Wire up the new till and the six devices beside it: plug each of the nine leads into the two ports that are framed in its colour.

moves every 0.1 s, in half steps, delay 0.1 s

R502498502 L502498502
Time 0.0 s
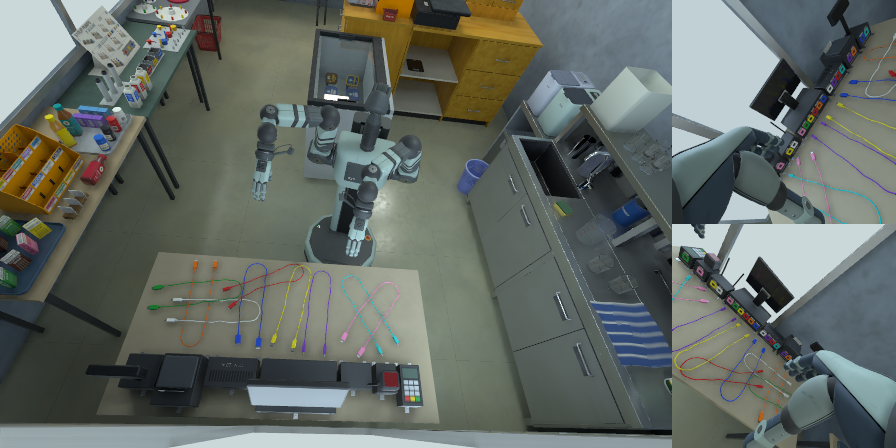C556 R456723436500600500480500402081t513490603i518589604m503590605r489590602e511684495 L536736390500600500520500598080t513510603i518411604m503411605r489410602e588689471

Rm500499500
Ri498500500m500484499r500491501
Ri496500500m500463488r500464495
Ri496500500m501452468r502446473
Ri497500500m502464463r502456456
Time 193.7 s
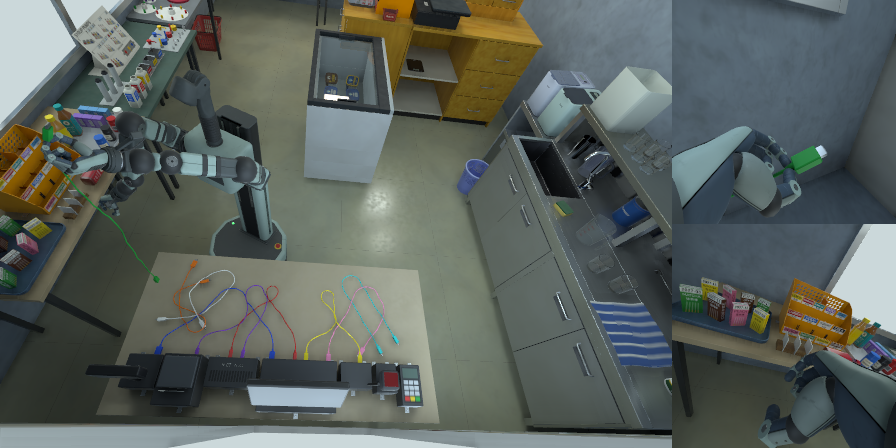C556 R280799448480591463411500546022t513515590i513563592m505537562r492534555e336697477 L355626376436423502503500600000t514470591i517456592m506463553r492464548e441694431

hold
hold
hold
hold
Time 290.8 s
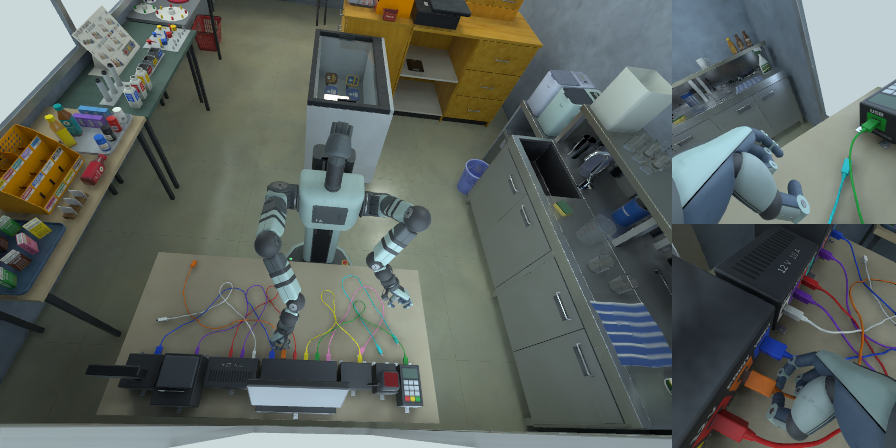C556 R481824315540580455414550512000t514530591i520544593m505537553r492536547e463731381 L595800351499591458400500503022t514484590i514437591m506464562r492466556e588702397

Rt502511494i500489492
hold
Rt503512493i502488491
R501496496t504514492i503486490
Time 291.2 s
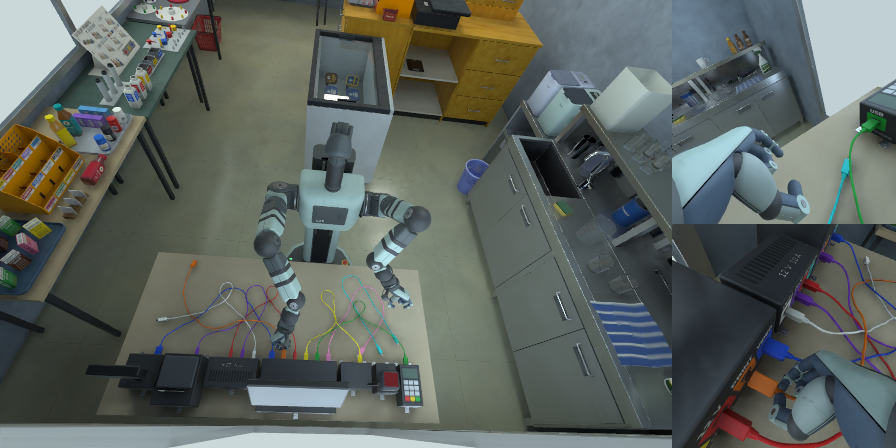C556 R481823314540579454414550511000t512530591i516544592m505537552r492536547e463730381 L595800351499591458400500503022t514484590i514437591m506464562r492466556e588702397

R502498491
R503496487
R503494483t504514492
R504494481
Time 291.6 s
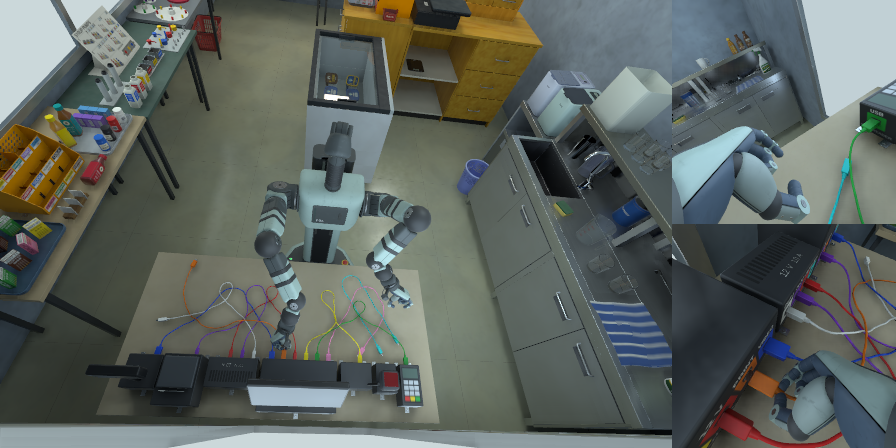C556 R482824314540580454414549511000t512531590i516544592m505537552r492536547e464731381 L595800352499591458400500503022t514484590i514437591m506464562r492466556e588702397

R502494481
R501494484
hold
hold
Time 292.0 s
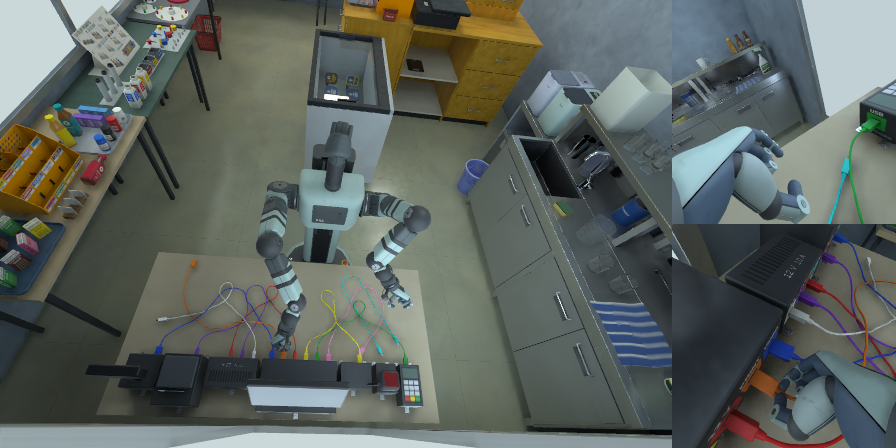C556 R482823313540580454414549512000t512531590i516544592m505537552r492536547e465732381 L595800352499591458400500503022t514484590i514437591m506464562r492466556e588702397

hold
R501494485
R501496484
R500494482
